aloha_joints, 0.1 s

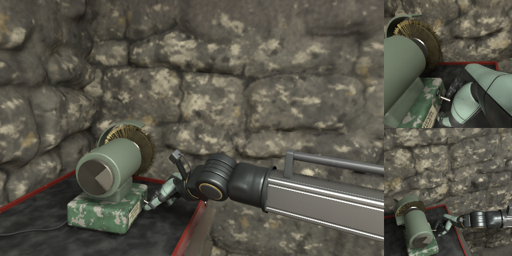R joints -75 88 116 190 -34 -39 103, 325 852 1008, -8 73 -68, 99 10 0, 21, tips 15 22 124, 15 71 125, 6 44 75, -10 40 66. Torso joints 651. Camera -298 611 1344, 95 23 -21, 25 -96 7
[-1.309, 1.536, 0.116, 0.190, -0.597, -0.678, 1.799, 0.22, 0.015, 0.022, 0.124, 0.015, 0.071, 0.125, 0.006, 0.044, 0.075, -0.010, 0.040, 0.066, 0.651]

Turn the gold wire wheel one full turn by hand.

[-1.278, 1.584, 0.113, 0.186, -0.549, -0.700, 1.735, 0.22, 0.015, 0.022, 0.124, 0.015, 0.072, 0.125, 0.006, 0.044, 0.075, -0.010, 0.040, 0.067, 0.651]
